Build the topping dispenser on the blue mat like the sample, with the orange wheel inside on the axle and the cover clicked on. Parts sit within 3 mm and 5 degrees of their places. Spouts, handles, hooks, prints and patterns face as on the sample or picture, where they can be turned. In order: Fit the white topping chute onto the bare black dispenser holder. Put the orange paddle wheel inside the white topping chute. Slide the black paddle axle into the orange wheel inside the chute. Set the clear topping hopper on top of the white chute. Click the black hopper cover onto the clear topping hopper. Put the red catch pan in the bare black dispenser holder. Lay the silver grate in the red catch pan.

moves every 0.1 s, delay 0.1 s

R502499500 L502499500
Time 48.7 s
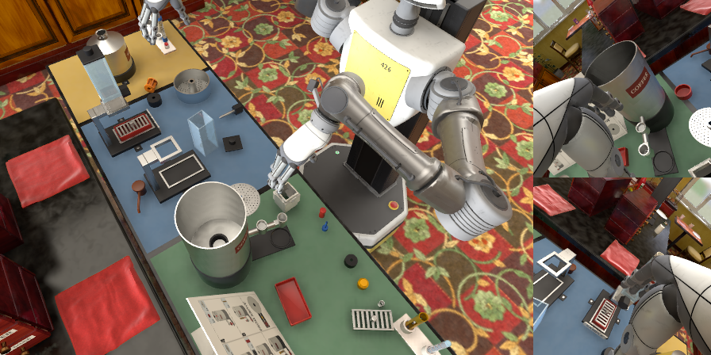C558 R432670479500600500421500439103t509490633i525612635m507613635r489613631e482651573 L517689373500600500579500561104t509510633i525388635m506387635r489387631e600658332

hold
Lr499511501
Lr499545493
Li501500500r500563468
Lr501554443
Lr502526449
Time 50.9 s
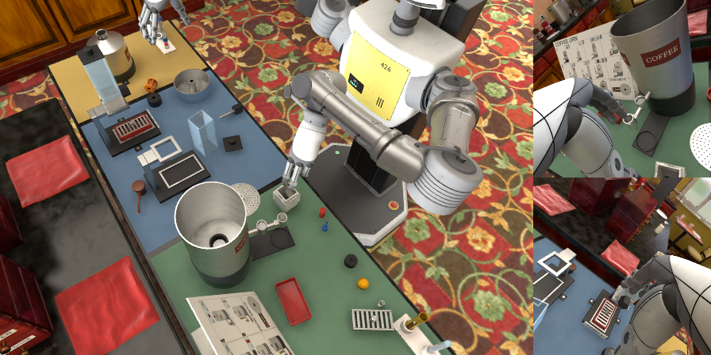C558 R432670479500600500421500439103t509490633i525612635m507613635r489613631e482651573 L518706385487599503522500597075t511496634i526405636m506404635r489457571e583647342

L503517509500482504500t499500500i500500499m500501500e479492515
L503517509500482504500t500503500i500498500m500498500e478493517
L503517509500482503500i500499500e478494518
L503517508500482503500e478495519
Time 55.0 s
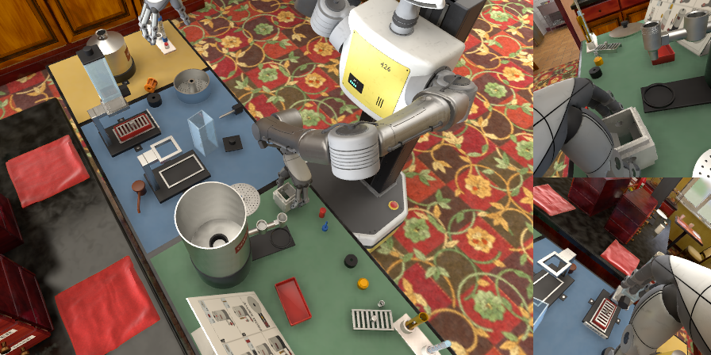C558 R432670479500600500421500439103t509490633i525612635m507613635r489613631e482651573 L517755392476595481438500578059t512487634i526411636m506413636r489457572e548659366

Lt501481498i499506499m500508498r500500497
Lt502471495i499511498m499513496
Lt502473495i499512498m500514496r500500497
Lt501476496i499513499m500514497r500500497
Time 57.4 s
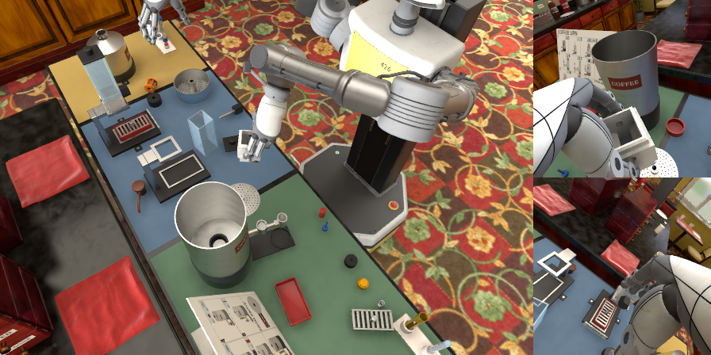C558 R432670479500600500421500439103t509490633i525612635m507613635r489613631e482651573 L488696399467594507509496600056t513486634i525414635m507414636r489453560e568626365

L455486511502518502500t499488499e486509506
L453494512502519502500t499488499
L452500512502519502500t499488499
L452504512502518502500t499487499
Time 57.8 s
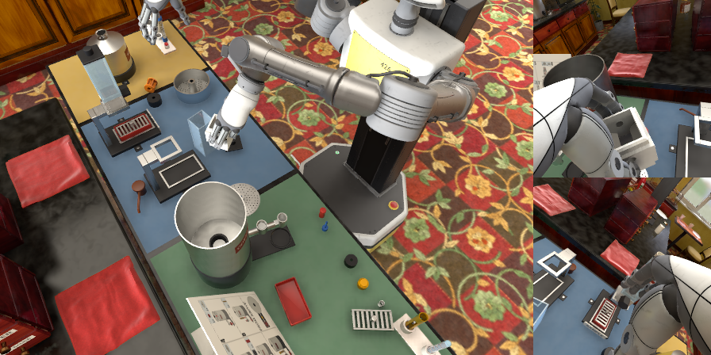C558 R431670479500600500421500439103t509490633i525612635m507613635r489613631e482651573 L469689404469593518535494593056t513486634i525414635m507414636r489453560e563629368

L452507513502518502500t499487499
L453511513502518502500t498487499
L453514513502518502500t498487498m500507498
L454518512502518502500t498487498
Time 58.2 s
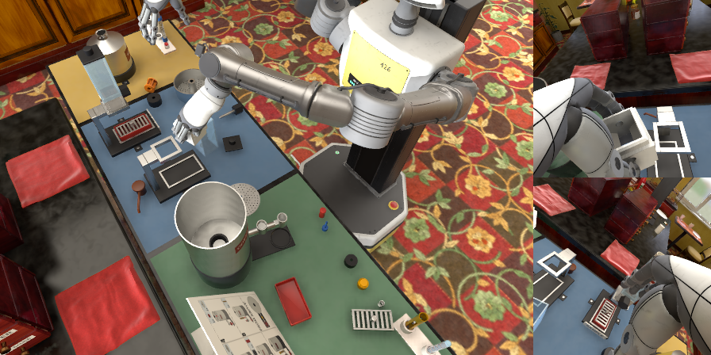C558 R431670479500600500421500439103t509490633i525612635m507613635r489613631e482651573 L448692410475593528559492580056t513486634i525414635m507414636r489453560e552640372

L456522511502518501500t498487498
L463528510502517501500t498487499
L472531508502514502500t498487499
L485529505502508502500t498487499
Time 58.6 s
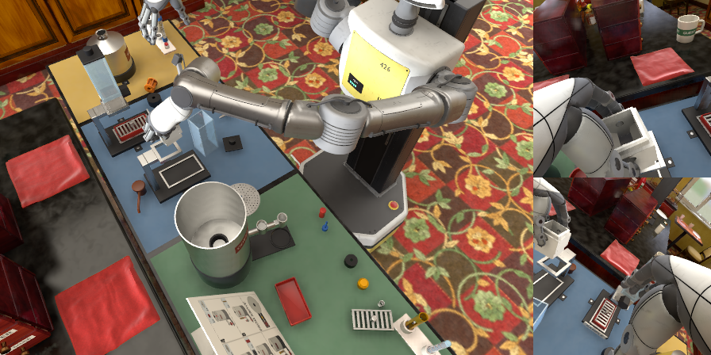C558 R431670479500600500421500439103t509490633i525612635m507613635r489613631e482651573 L429701415484592535578490562056t513486634i525414635m507414635r489453560e540656381

L496524502t498487499
L502513501t498486499i500506500
L502505500t498486499m500508499
L502500500t498486498
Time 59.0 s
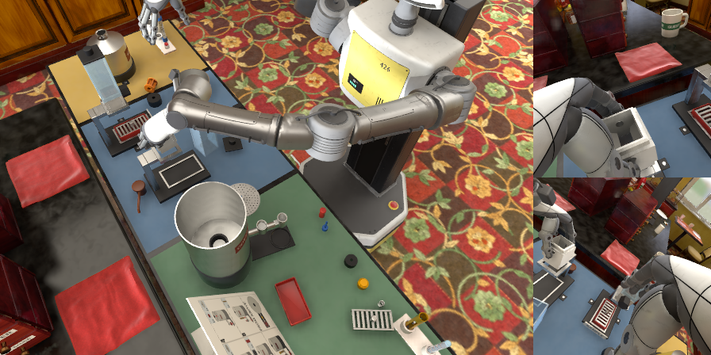C558 R431670479500600500421500439103t509490633i525612635m507613635r489613631e482651573 L425710416486591538583490556056t513486634i526414635m507414635r489453560e537664382

Lt498486498
L502500500t498487498i500505499m500507498
L502502498t497488498
L502505497t497488498
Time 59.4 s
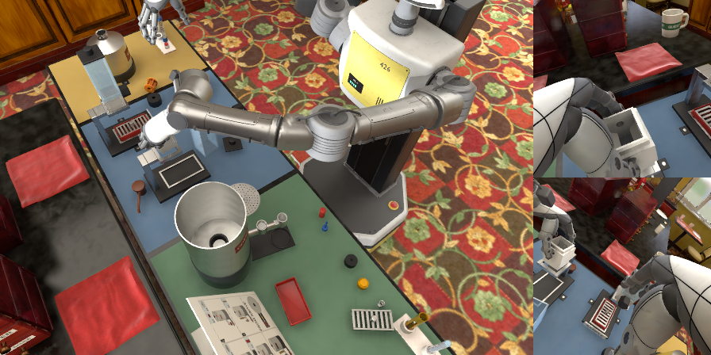C558 R431670479500600500421500439103t509490633i525612635m507613635r489613631e482651573 L425711416485591538582490556056t513486634i526414636m507414636r489453560e537664382

L501505497500499501500t497488499i499504500
L501504497t498487499
L501503497t498487499
L502503497t498487499i500505500
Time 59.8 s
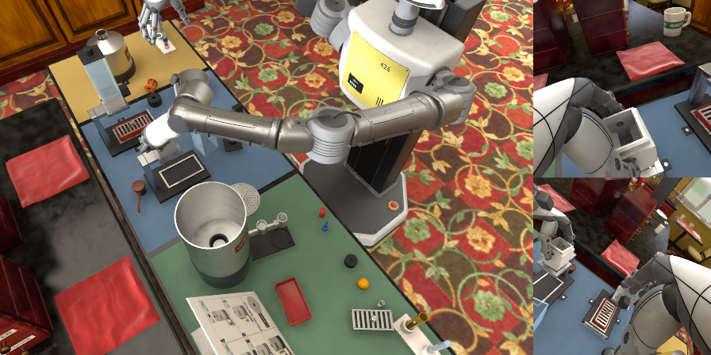C558 R431670479500600500421500439103t509490633i525612635m507613635r489613631e482651573 L425713415484591538582491556056t512487634i526414636m507415635r489453560e537665381

L502504501496500501500t498487499
L503504504491500502500t498487499
L503505506491500502500t498487498
L503506505494500501500t498487498i499504499
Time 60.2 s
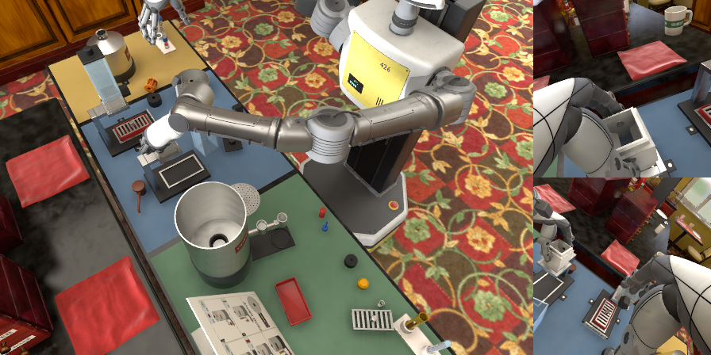C558 R431670479500600500421500439103t509490633i525612635m507613635r489613631e482651573 L425716415483593532582495557056t512487634i526415636m507415635r489453560e537665382

L503508503497500500500t498487498
L503508501t497488499
L502506500t497488499
L502504500t497487499i500505500
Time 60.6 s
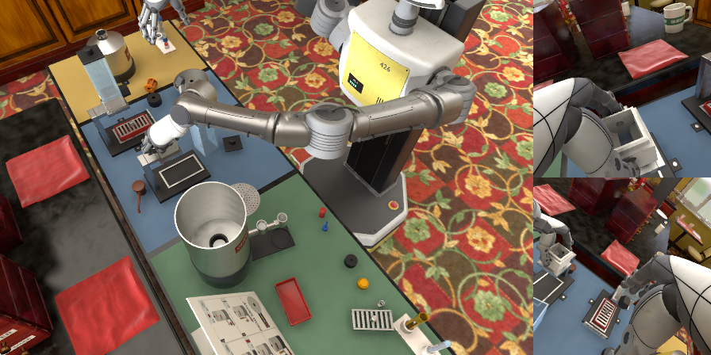C558 R431670479500600500421500439103t509490633i525612635m507613635r489613631e482651573 L425719416482595527582499557056t513486634i526414635m507414635r489453560e537664383

Lt498487499
Lt498486499i500506500
Lt497486499
Lt497487498
Lt497487498i499505499
Ri499500500m500493500r500499500 Lt497487498
Ri496500500m499472494r499479500 Lt498487498
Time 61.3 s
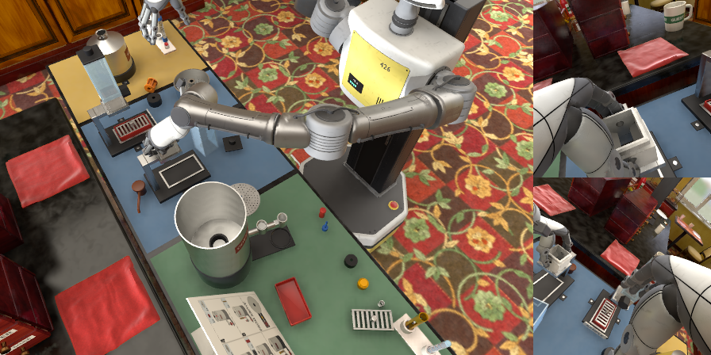C558 R431670479500600500421500439103t509490633i525612635m507613635r489613631e482651573 L425720416482595527582499557056t513486634i526414636m507414635r489453560e536665383

Ri493500500m499446474r499445485 L502499500t498487499
Ri493500499m500444451r500436458 Lt498487499
Rm501466457r501455444 Lt497487499
Rm501489476r502484456 Lt497487499
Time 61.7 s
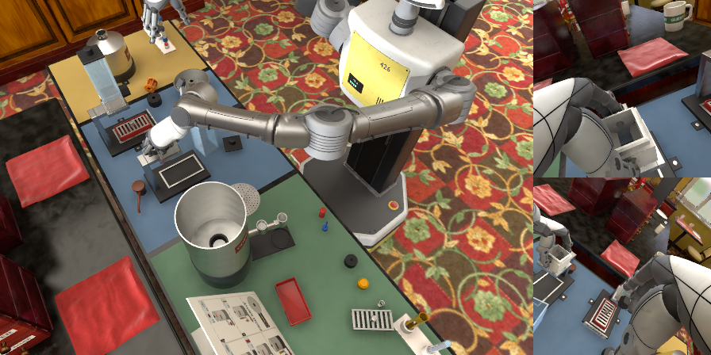C558 R431670479500600500421500439078t509490633i519610635m505559610r488559616e482651573 L425721416482595527582499557056t513486634i526414635m507414635r489453560e536665383

Rm501497492r501498480 Lt497487498
Rm500499494r501500494 Lt497487498
Rt501504501i500501500r500500498 Lt498490499i500504500m500505499
Rt501507501i499498500 Lt499497500i500501500m500502500
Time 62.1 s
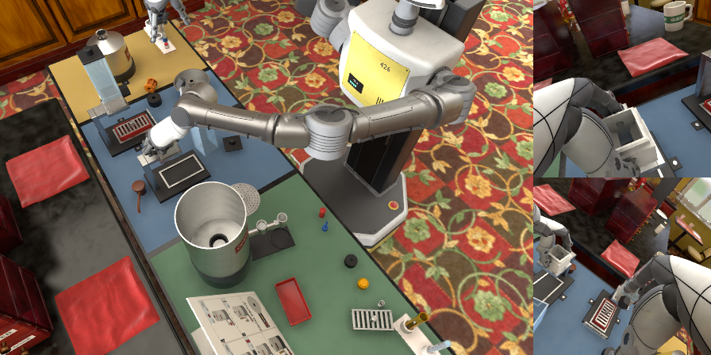C558 R431670479500600500421500439071t509490633i517608636m507547583r489543573e482651573 L425721416483595527582499557056t513486634i526414635m507414635r489453560e536665383

Rt502510501i500494500 Lt500501500i500499500m500499500
Rt502510500i500491500
Rt502510500i500490500 Lt500501500i500499500m500499500
Rt502509500i500490500 Lt500501500i500499500m500499500
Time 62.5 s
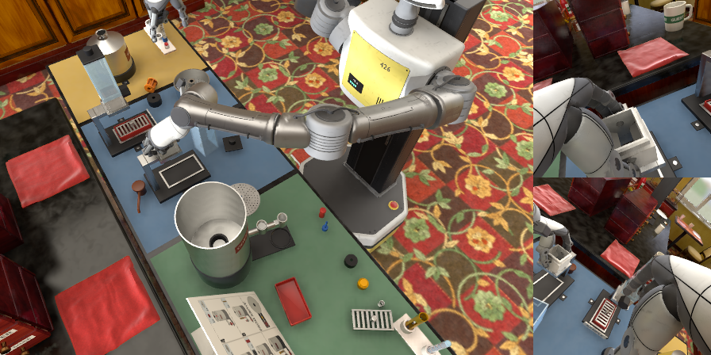C558 R431670479500600500421500439057t510500634i516601636m507547581r489543571e482651573 L425721416482595527582499557059t512488634i526413635m508413635r489453560e536665383

Rt502510500i500490500 Lt500503500i500497500m500497500
Rt500501500i500502500 Lt499506500i500493500m500493500r500501503
Rt500507500i500494500m500500499r500500499 Lt499505500r500503507
Rt500499500i500500499r500500499 Lm499495500
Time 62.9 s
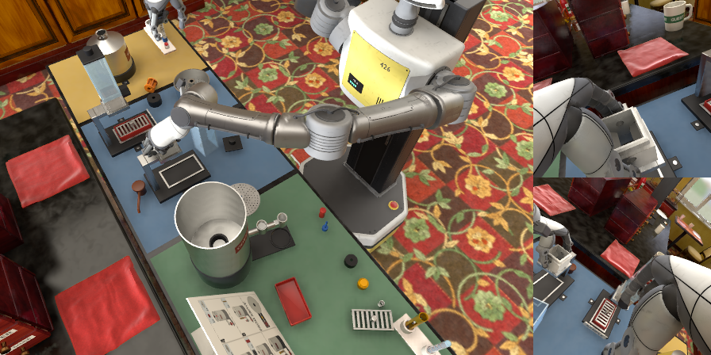C558 R431670479500600500421500439042t512511634i516591636m507547581r489543571e482651573 L425721416483595527582499557065t512491634i526410635m508410635r489453561e536665383

Rt501502500r500500501 Lr500502507
Rt501502500i500499500r500500501 Li499499500r500501505
Rt501502500i500497500m500500501
Lt500499500
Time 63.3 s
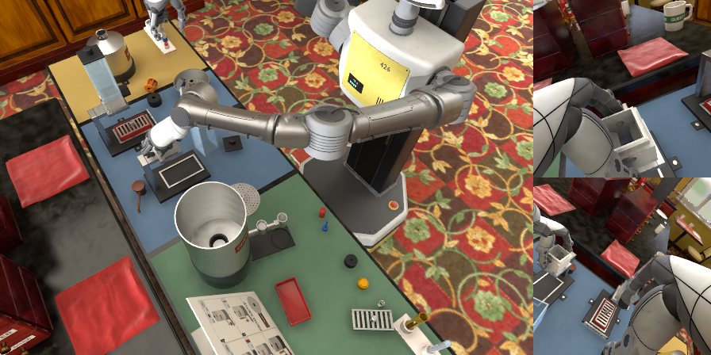C558 R431670479500600500421500439040t512512634i516590635m507547580r489543572e482651573 L425721416483595527582499557073t511494634i526406635m507405635r489457569e536665383

Rt500503500i500495500m500500501r500500499
Rt501514498i501485498m500500497r500500497
Rt500499500i499500500m500500499r500500499
Rt500498500i500504500r500500501
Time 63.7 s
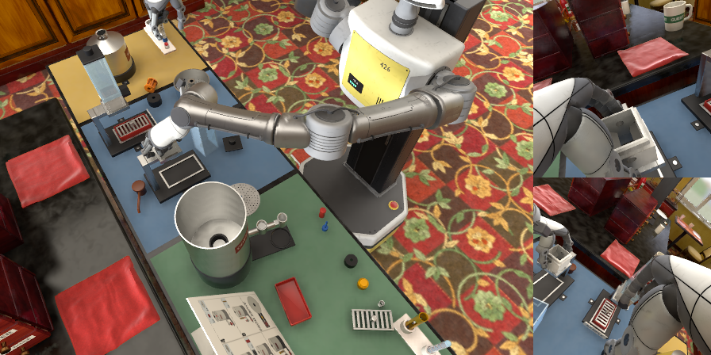C558 R431670479500600500421500439031t513517634i517582635m507547580r489543571e482651573 L425721416483595527582499557072t511493634i525405635m507405635r489457571e536665383

Rm500500502
Ri500503500
hold
hold
hold
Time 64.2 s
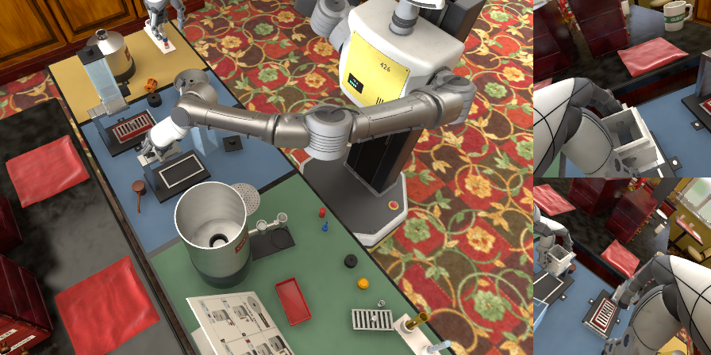C558 R431670479500600500421500439035t513515634i516586635m507547580r489543572e482651573 L425721416483595527582499557072t511493634i525405635m507405635r489457571e536665383

hold
L502496500
L502481500
L504463498
L513453493499498499500
L522451488497496499500
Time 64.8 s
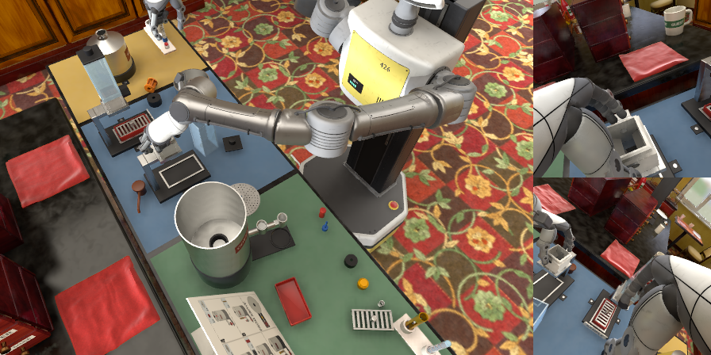C558 R431670479500600500421500439035t513515634i516586635m507547580r489543572e482651573 L425713416482595527582499557072t511493634i525405635m507405635r489457571e537661383

L530455482497495498500
L535460478497494498500
L538464475497494497500
R499500501 L540467474497494497500
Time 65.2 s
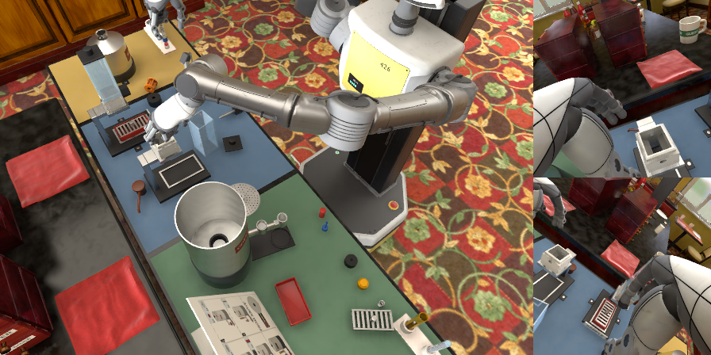C558 R432670479500600500421500439035t513515634i516586635m507547580r489543572e482651573 L436695409482596522578500563072t511493634i525405635m507405635r489457571e545647376

R490505510500496500500 L542470473497494497500
R479512520500492500500 L543474472497494497500
R474523525500490501500 L544478471498495496500
R473534525500489501500 L545482470498495496500
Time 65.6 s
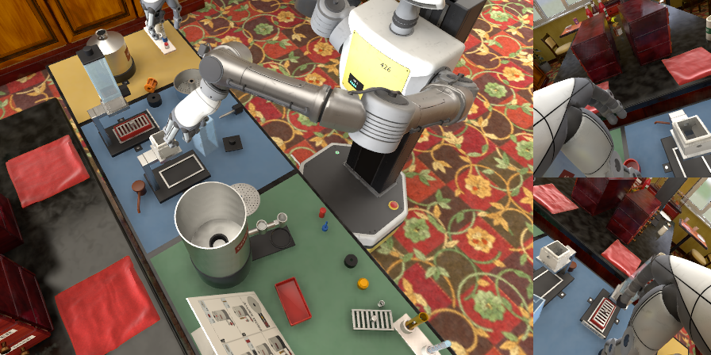C558 R427673483501600500425500434035t513515634i516586635m507547580r489543572e484651575 L453682397483597516572501570072t511493634i525405635m507405635r489457571e559635367

R474540523500488500500 L547487469497494496500
R475540522500488500500 L548490468497494496500e536487481
R476541522500488501500 L548494468498494496500e537489481
R476541522500489501500 L549497468498494496500
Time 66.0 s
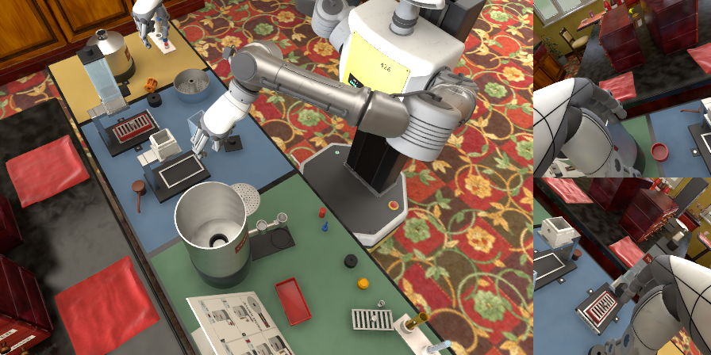C558 R415689493501600500437501422035t513515634i516586635m507547580r489543572e486654579 L472676385486598511566501575072t511493634i525405635m507405635r489457571e575629357

R476541522500489501500 L549499468497494496500
R476542522500488501500 L548501467497494496500
R476541522500488501500 L547503468498494496500
R476541522500488500500 L548505468498494496500
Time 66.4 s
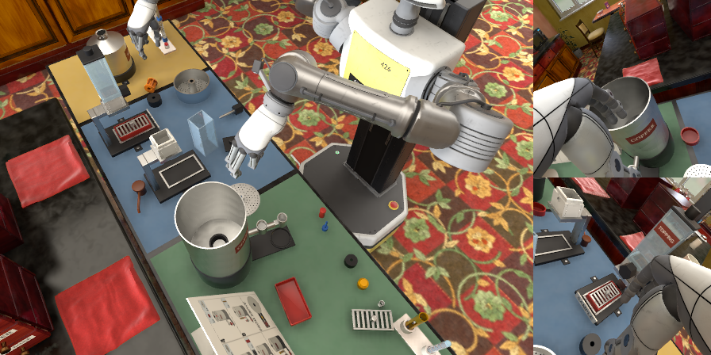C558 R404707503500600500451500413035t513515634i516586635m507547580r489543572e484657579 L492676371489599507559501581072t511493634i525405635m507405635r489457571e592627349

R476541522501488500500 L548507468498494496500
R476541522501488501500 L548508468498494496500
R475540522500488501500e477522478 L548509468498494496500e539505491
R476539522500489501500 L547510469498494496500e539506492
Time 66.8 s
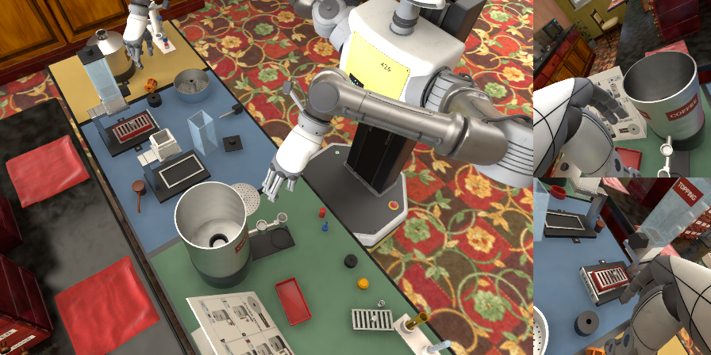C558 R393725512501600500468500405035t513515634i516586635m507547580r489543572e477665573 L512678358493600503552501586072t511493634i525405635m507405635r489457571e610629343

R482539516501490501500 L544510471498495496500e536508493
R491541510501492501500 L540510473499495496500e532509495
R497533504 L531508479499496497500
R500523502 L523505485499497498500
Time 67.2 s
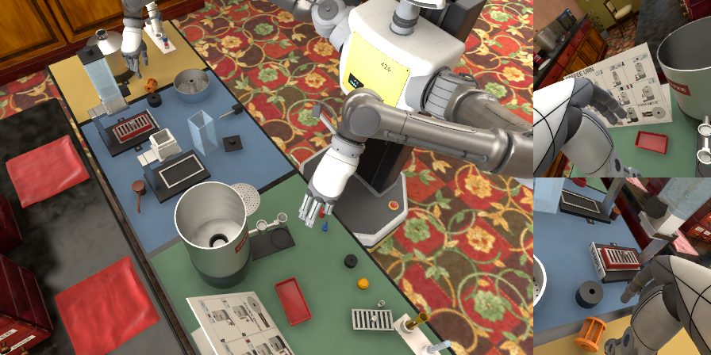C558 R385743519501600499482500402035t513515634i516586635m507547580r489543572e469676564 L530683346498600501545501589072t511493634i525405635m507405635r489457571e627632340

R501511500 L513502492
R501503500
L501500500500500499500
hold
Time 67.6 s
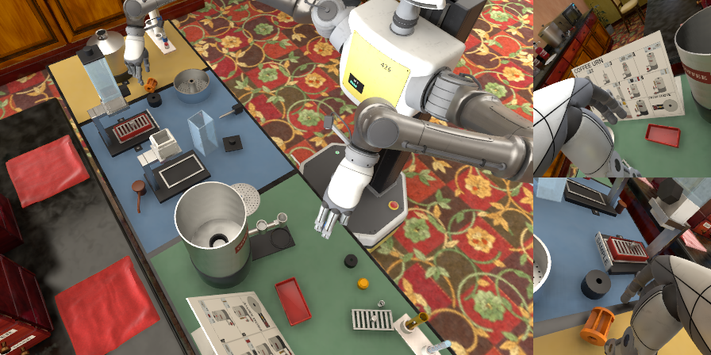C558 R384750519500600500483500402035t513515634i516586635m507547580r489543572e468679563 L536684342499600500543501590072t511493634i525405635m507405635r489457571e632633340

hold
hold
R502497500
R503496500
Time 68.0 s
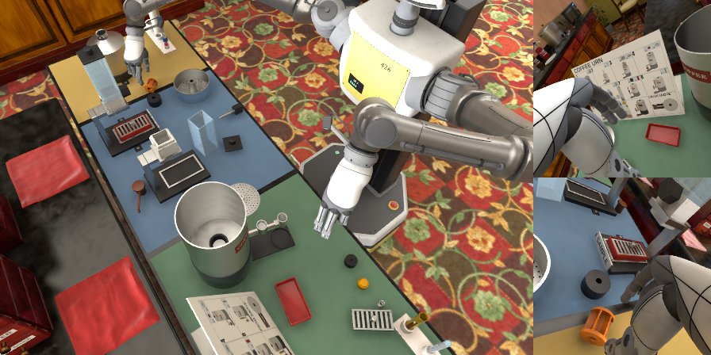C558 R384750519500600500483500402035t513515634i516586635m507547580r489543572e468679563 L536684342500600500543500590072t511493634i525405635m507405635r489457571e632633340

hold
hold
hold
R506507499500498500500
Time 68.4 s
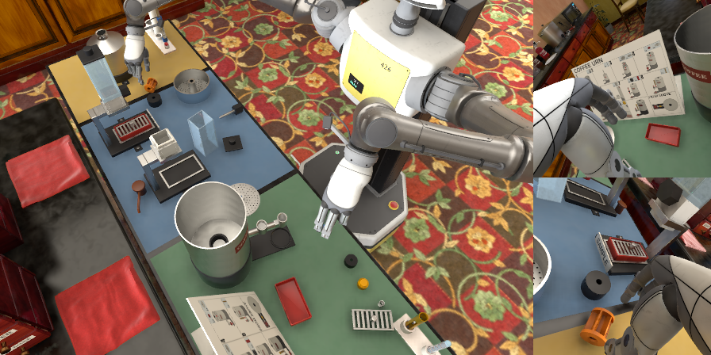C558 R385749519500600500483500402035t513515634i516586635m507547580r489543572e468678563 L536684342500600500543500590072t511493634i525405635m507405635r489457571e632633340

R509515499500497500500
R507517500
R504513500
R502507500
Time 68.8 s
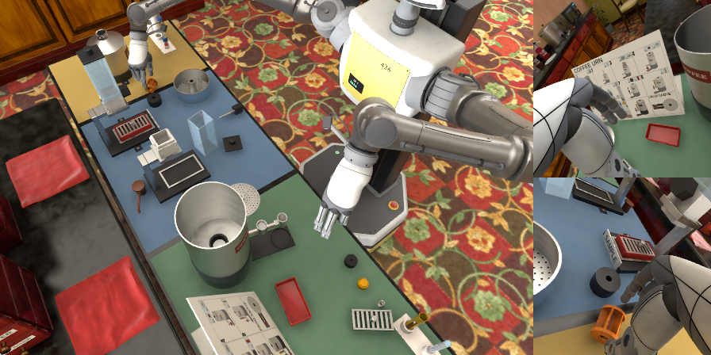C558 R387755519500600500485500401035t513515634i516586635m507547580r489543572e468680564 L536684342500600500543500590072t511493634i525405635m507405635r489457571e631633340

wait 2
Rt500502500i500498500
Rt501505500i500495500
Rt501508500i500492500
Rt502510500i500490500
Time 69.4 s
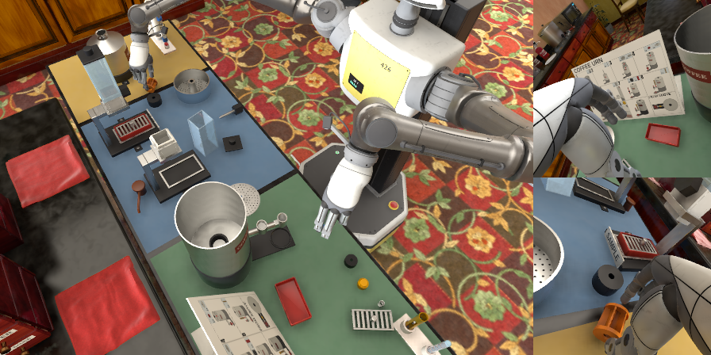C558 R387757519500600500485500401032t513517634i516585635m507547580r489543572e468681564 L536684342500600500543500590072t511493634i525405635m507405635r489457571e632633340

Rt502509500i500490500
Rt499500500i500498500
Rt500505499i501493499m500500498r500500498
Rt501512497i502487497m500500496r500500497
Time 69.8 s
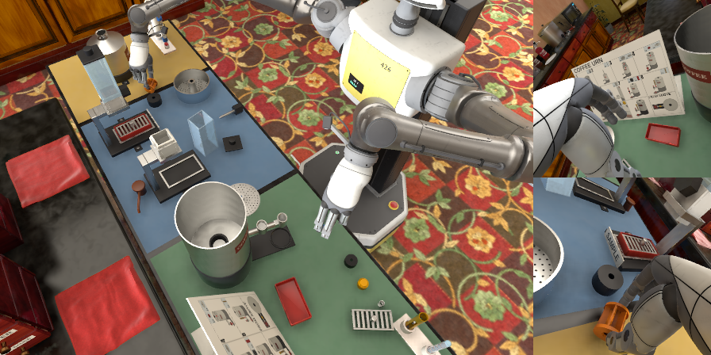C558 R387757519500600500485500401022t514524634i516578636m507547580r489543572e468681564 L536684342500600500543500590072t511493634i525405635m507405635r489457571e632633340

Rt501516496i502485496r500500497
Rt501518496i502482496m500500497r500500497
Rt501517496m500500497r500500497
Rt501517496m500500497r500500497
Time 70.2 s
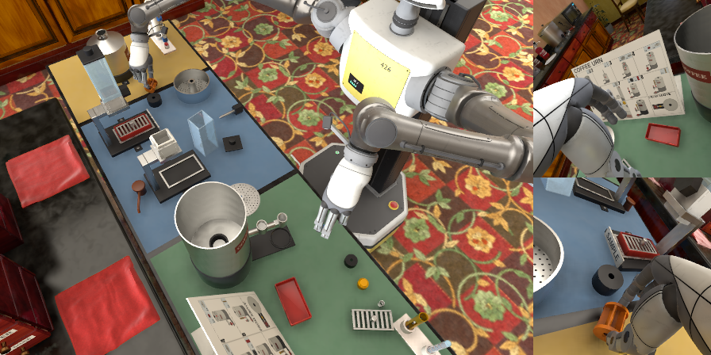C558 R387757519500600500485500401021t514524634i517576635m507547576r489544568e468681564 L536684342500600500543500590072t511493634i525405635m507405635r489457571e631633340

Rt501517496m500500497r500500497
Rt501517496m500500497r500501497
Rt501517496m500500497r500501497
Rt501517496m500500497r500501497
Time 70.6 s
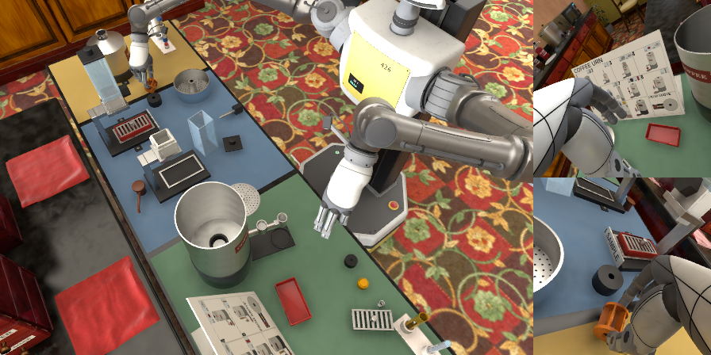C558 R387757519500600500485500401021t514524634i517576635m507547573r489544564e468681564 L536684342500600500543500590072t511493634i525405635m507405635r489457571e632633340

R501499500t501517496m500500497
Rt501517496m500501498r500501498
Rt501517496m500501498
Rt501517496m500501499r500502499
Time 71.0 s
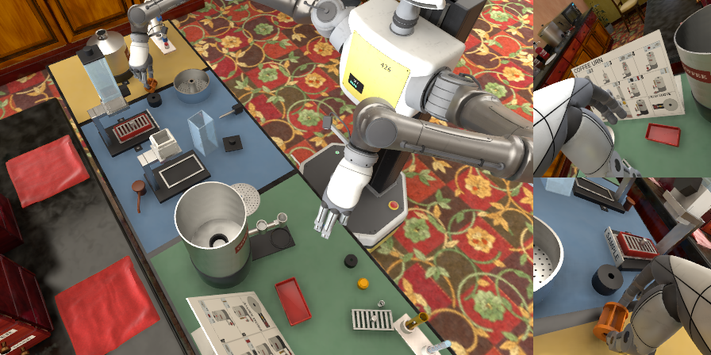C558 R387757519500600500485500401021t514524634i517576635m507548569r489545561e468682564 L536684342500600500543500590072t511493634i525405635m507405635r489457571e632633340

Rt501517496
R502489499t501517496
R502471499500501500500t501517496
R502454497501503500500t501517496
R503445495501505500500t502517496e506473505
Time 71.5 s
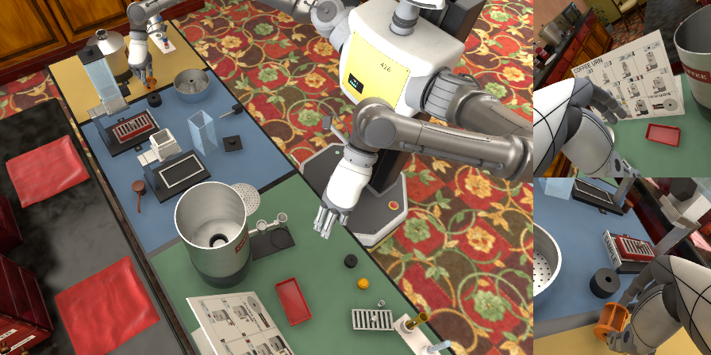C558 R387752519500600500485500401021t514524634i517576636m507548568r489547560e469679565 L536684342500600500543500590072t511493634i525405635m507405635r489457571e631633340

R504443493501506500500t502517496
R504443492501507500500t502517496
R504444492501507500500t502517496
R504444492500507500500t502517496
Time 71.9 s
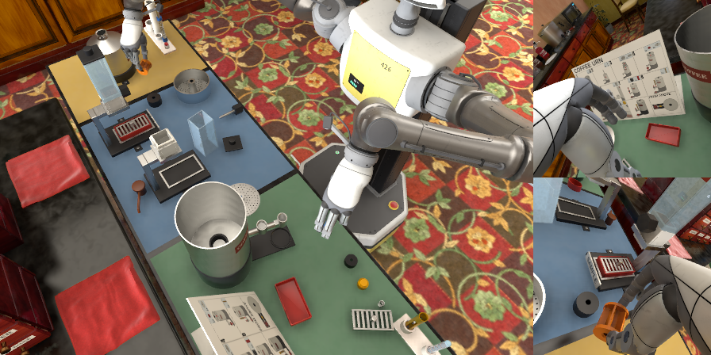C558 R388729517500600502476502403021t514524634i517576636m507548568r489547560e473668568 L536684342500600500543500590072t511493634i525405635m507405635r489457571e632633340

R504443492500507499500t502517496
R505444492501507499500t502517496
R505444490501507500500t502517496e500484494
R506445487501507500500t502517496
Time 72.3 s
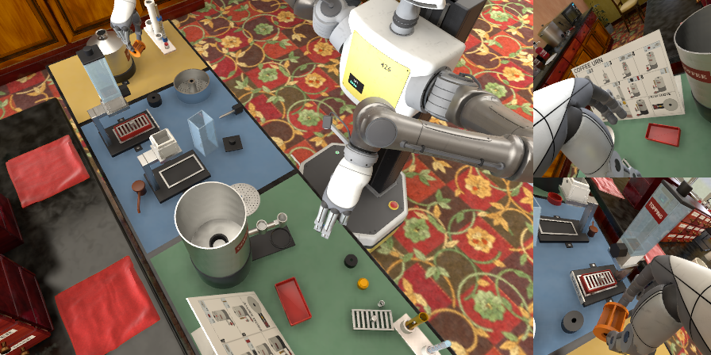C558 R389705513501600502466503406021t514525634i517576636m507548568r489547560e475661569 L536684342500600500543500590072t511493634i525405635m507405635r489457571e631633340

R508446482501507500500t502517496
R509449477501507500500t502517496
R511452472501507500500t502517496
R514457466501507499500t502517496
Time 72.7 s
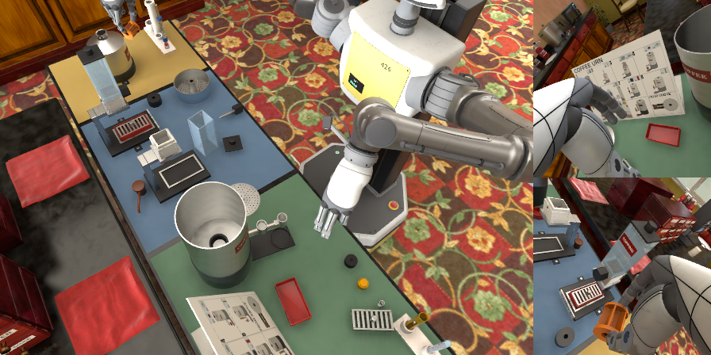C558 R391683506501600504456504410021t514525634i517576636m507548568r489547560e474655566 L536684342500600500543500590072t511493634i525405635m507405635r489457571e631633340

R516462461500507500500t502517496
R517469456500507500500t502517496e492488479
R518477453501507500500t502517496
R520482450501507500500t502517496
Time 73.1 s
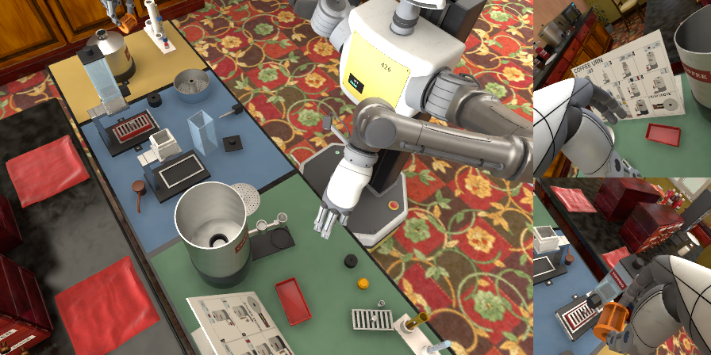C558 R397667491503600504447505415021t514525634i517576636m507548568r489547560e472651559 L536684342500600500543500590072t511493634i525405635m507405635r489457571e631633340

R520489449501507499500
R520494448500507499500
R520498448500507500500e491494472
R521500448500507500500e491494470
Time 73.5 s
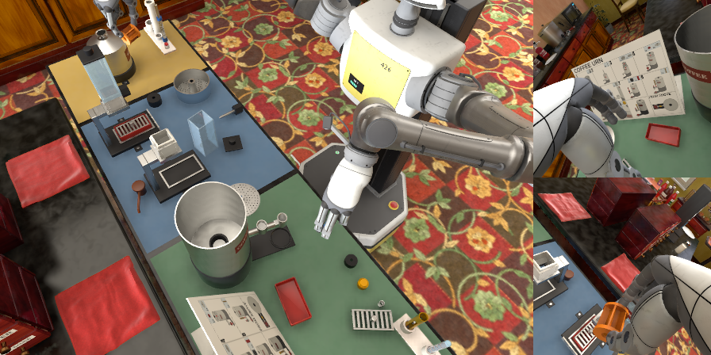C558 R405662469504600506438507422021t514525634i517576636m507548568r489547560e468648548 L536684342500600500543500590072t511493634i525405635m507405635r489457571e631633340

R521502448501507500500e491495467
R520505448500506499500e491497465
R519509449500506499500e492499464
R519513450500507500500e493500463
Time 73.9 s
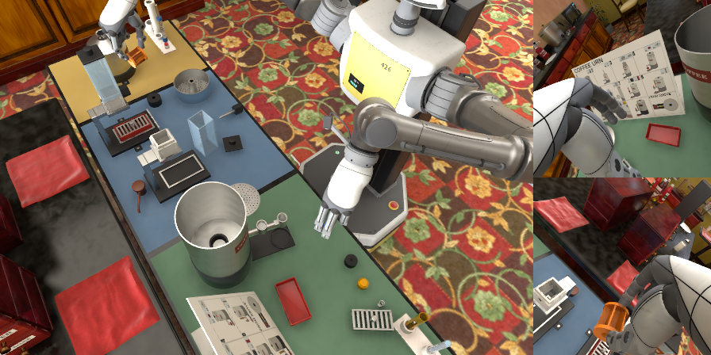C558 R414664446506600506431508428021t514525634i517576636m507548568r489547560e465645535 L536684342500600500543500590072t511493634i525405635m507405635r489457571e631633340

R518519454500507500500
R517527458500507500500
R514537465500507499500
R511545473500507499500
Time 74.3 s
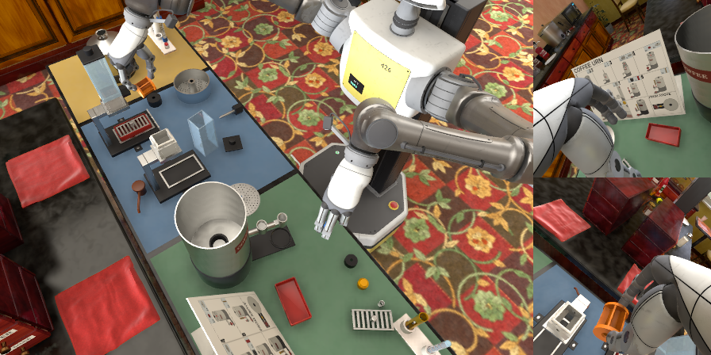C558 R421672426507600506424509436021t514525634i517576636m507548568r489547560e462646522 L536684342500600500543500590072t511493634i525405635m507405635r489457571e632633340

R508547482500507500500
R506545488500506500500e494517490
R504538493e495514493
R503528497500501500500
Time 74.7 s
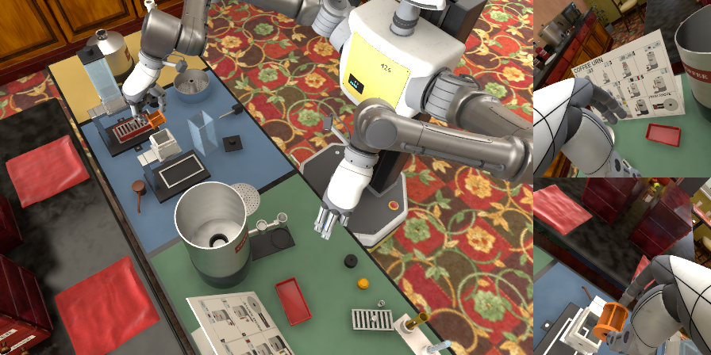C558 R425692417508599506418510444021t514525634i517576636m507548568r489547560e460654516 L536684342500600500543500590072t511493634i525405635m507405635r489457571e632633340

R502518500
R501507501
hold
hold
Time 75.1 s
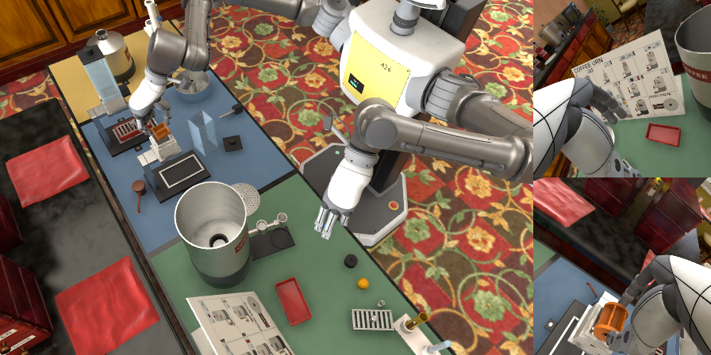C558 R426700416508599506417511445021t514525634i517576636m507548568r489547560e458657515 L536684342500600500543500590072t511493634i525405635m507405635r489457571e632633340

hold
hold
hold
R500499502
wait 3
